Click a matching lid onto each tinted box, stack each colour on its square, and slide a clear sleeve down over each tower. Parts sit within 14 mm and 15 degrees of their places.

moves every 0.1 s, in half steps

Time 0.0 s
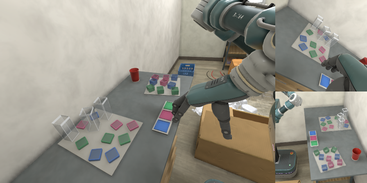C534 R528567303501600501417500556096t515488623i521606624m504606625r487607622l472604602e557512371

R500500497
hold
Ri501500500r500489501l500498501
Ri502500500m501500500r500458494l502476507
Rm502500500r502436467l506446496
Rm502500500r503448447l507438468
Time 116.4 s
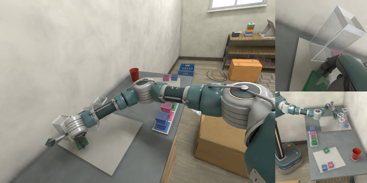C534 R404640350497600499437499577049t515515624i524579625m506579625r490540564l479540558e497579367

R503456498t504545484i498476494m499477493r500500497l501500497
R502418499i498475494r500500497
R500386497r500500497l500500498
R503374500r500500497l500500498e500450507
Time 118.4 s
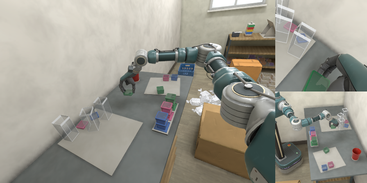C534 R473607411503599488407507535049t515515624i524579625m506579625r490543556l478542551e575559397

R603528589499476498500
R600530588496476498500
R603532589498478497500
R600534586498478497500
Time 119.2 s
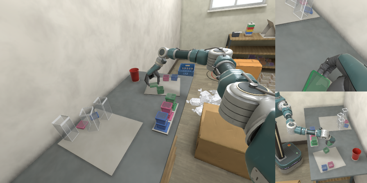C534 R513621448510598485401511505049t515515624i524579625m506579625r490543556l478542551e587566394

R558532550500486497500
R534520527
R515508511502496499500
hold
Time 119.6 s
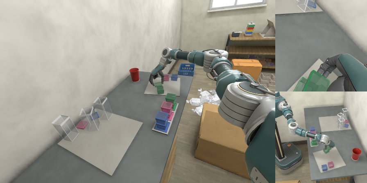C534 R520625454511598486401511499049t515515624i524579625m506579625r490543556l478542551e584568395

hold
hold
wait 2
R497500495
hold
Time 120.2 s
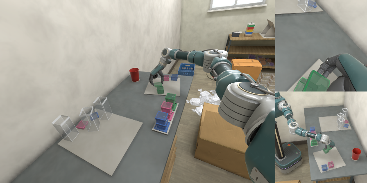C534 R519625453511598486401511499049t515515624i524579625m506579625r490543556l478542551e583567395

hold
hold
R507510490
R516522484
R519524482
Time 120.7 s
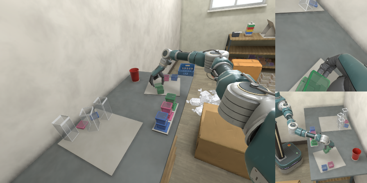C534 R520627452512598486401512499049t515515624i524579625m506579625r490543556l478542551e586568395

R516516481500500503500
R513508483
R512504486501500502500
R506508491509500509500
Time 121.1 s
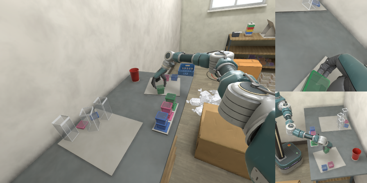C534 R523630449510599486401510499049t515515624i524579625m506579625r490543556l478542551e590569393

R504512492516500516500
R503518493516500516500
R501522494510502510500
R498524497
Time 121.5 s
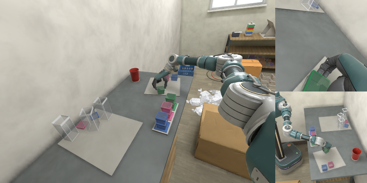C534 R524633449500600495400500500049t515515624i524578625m506579625r490543556l478542551e597573390

R499528498502500499500
R500526500
hold
hold
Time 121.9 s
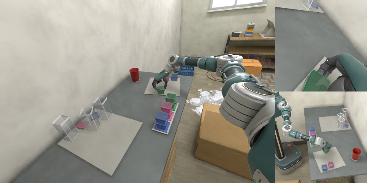C534 R523633449500600497400500500049t514514624i524578625m506578624r490543556l478542551e597573390

R503500500
R503478498499498498500
R504460485500490500500
R504446465501480502500
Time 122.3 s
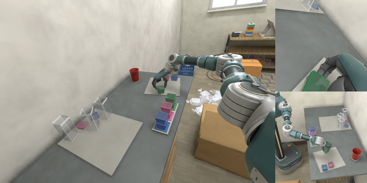C534 R523630448501600496400501497049t515514624i524578625m506578625r490543556l478542551e598572390

R507436444501466502500
R506432432500454500500
R507432424499446498500
R506434419499444498500
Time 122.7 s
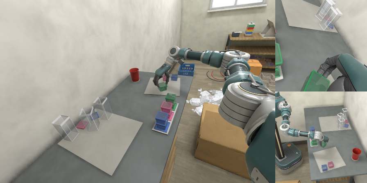C534 R525617436502600497405500469049t515514624i524578625m506578625r490543556l478542551e602569388

R507436417498442501500
R508442415498440501500
R509448413497440500500
R509458413499440498500
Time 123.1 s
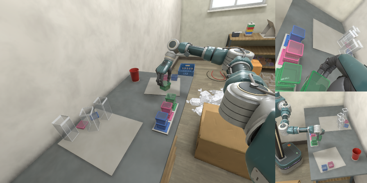C534 R528605419502600497426500433049t515514624i524578625m506578625r490543556l478542551e604566387

R508478418499444498500
R507498431499452498500
R504520453497466500500
R500532473497482500500
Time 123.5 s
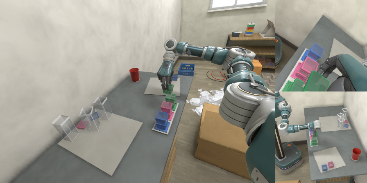C534 R530604406504600498452500412049t515514624i524578625m506578625r490543556l478542551e604566387

R499526488
R499510496500498500500
hold
hold
